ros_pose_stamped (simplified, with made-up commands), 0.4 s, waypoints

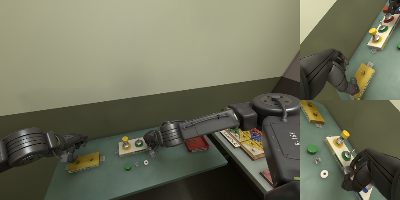R 453 -114 828, 0 0 -100, 92 38 0, 14, tips 14 21 91, 14 57 92, 5 37 55, -8 35 49, -18 34 44. L 471 167 886, 0 0 -100, -92 40 0, 24, tips 13 -14 91, 14 -65 92, 5 -37 62, -8 -34 55, -18 -32 50. Base. Camera 138 -24 1318, 80 -22 -56, -27 -96 0
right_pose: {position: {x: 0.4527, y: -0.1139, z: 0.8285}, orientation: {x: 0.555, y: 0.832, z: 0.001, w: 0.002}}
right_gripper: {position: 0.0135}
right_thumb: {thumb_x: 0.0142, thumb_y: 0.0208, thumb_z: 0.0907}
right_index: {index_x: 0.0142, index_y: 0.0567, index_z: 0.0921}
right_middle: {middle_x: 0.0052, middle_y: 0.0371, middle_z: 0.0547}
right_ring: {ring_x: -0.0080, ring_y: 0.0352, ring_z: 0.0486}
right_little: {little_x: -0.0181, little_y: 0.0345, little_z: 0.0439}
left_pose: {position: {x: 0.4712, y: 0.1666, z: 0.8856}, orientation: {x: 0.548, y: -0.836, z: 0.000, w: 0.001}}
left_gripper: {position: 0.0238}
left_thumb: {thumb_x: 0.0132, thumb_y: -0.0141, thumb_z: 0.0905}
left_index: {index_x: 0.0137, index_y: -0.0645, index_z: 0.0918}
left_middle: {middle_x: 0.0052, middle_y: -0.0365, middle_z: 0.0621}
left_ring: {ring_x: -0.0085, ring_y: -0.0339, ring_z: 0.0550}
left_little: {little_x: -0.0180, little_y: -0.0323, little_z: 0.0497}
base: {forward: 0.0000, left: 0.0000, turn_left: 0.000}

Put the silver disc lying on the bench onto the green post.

right_pose: {position: {x: 0.5153, y: -0.0740, z: 0.8526}, orientation: {x: 0.555, y: 0.832, z: 0.000, w: 0.001}}
right_gripper: {position: 0.0000}
right_thumb: {thumb_x: 0.0141, thumb_y: 0.0230, thumb_z: 0.0895}
right_index: {index_x: 0.0147, index_y: 0.0514, index_z: 0.0901}
right_middle: {middle_x: 0.0051, middle_y: 0.0371, middle_z: 0.0546}
right_ring: {ring_x: -0.0081, ring_y: 0.0346, ring_z: 0.0491}
right_little: {little_x: -0.0177, little_y: 0.0337, little_z: 0.0444}
left_pose: {position: {x: 0.4714, y: 0.1671, z: 0.8854}, orientation: {x: 0.548, y: -0.836, z: 0.000, w: 0.001}}
left_gripper: {position: 0.0244}
left_thumb: {thumb_x: 0.0132, thumb_y: -0.0141, thumb_z: 0.0906}
left_index: {index_x: 0.0135, index_y: -0.0648, index_z: 0.0917}
left_middle: {middle_x: 0.0052, middle_y: -0.0366, middle_z: 0.0622}
left_ring: {ring_x: -0.0085, ring_y: -0.0341, ring_z: 0.0550}
left_little: {little_x: -0.0176, little_y: -0.0324, little_z: 0.0492}
